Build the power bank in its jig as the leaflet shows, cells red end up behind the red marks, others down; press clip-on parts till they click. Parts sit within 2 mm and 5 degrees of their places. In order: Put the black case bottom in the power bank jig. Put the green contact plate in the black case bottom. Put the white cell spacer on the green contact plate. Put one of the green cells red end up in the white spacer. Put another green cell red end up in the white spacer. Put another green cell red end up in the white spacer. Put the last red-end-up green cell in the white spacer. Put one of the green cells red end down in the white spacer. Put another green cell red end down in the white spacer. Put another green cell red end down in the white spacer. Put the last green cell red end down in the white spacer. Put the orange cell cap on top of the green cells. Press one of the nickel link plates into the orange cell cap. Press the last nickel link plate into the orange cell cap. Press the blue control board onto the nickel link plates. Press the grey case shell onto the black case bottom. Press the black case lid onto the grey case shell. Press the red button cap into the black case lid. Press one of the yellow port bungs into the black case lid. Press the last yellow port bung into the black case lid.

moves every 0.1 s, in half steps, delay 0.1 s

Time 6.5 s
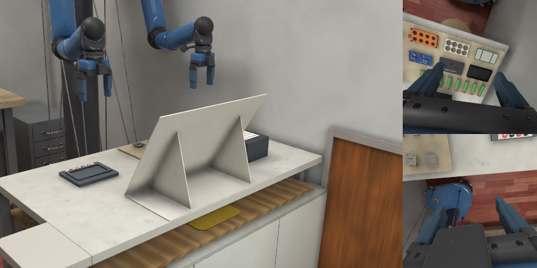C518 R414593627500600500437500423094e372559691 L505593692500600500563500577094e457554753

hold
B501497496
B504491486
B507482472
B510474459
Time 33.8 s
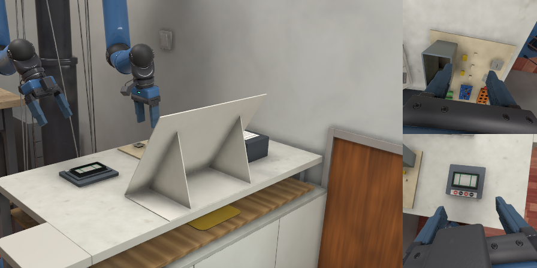C518 R395599578548584475454500411094e322566657 L464610618507599509430499571064e425565686

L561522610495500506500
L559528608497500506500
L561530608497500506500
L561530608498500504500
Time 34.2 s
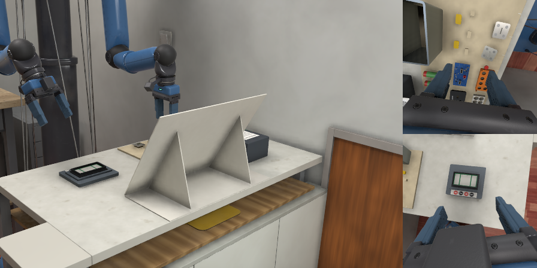C518 R395599578548584475454500411094e322566657 L478615642502600505430498572064e421567697

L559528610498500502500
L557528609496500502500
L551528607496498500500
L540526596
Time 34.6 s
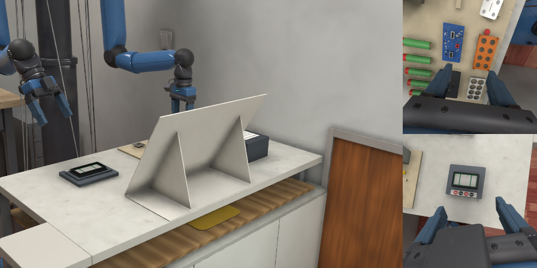C518 R395599578548584475454500411094e322566657 L490621666499600501430499571064e419567700

L529528579500500498500
L517528552
L508524527500500500500
L503514512
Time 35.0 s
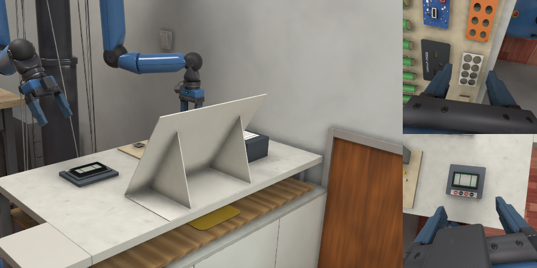C518 R395599578548584475454500411094e322566657 L496627680500600500430500571064e419567700

hold
hold
hold
L507516507500500498491
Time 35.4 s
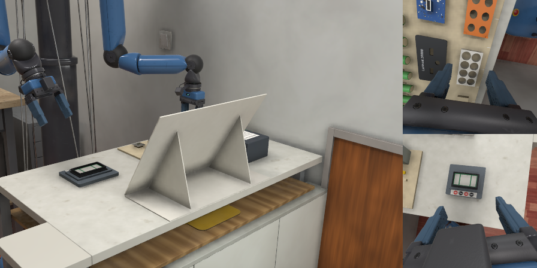C518 R395599578548584475454500411094e322566657 L496628681500600500430500571064e419567700

L515532513
L511538509
L504534502
L500520500
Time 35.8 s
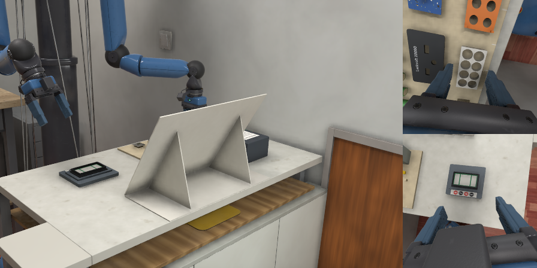C518 R395599578548584475454500411094e322566657 L498636683500600500430500571055e421567700

hold
hold
hold
hold
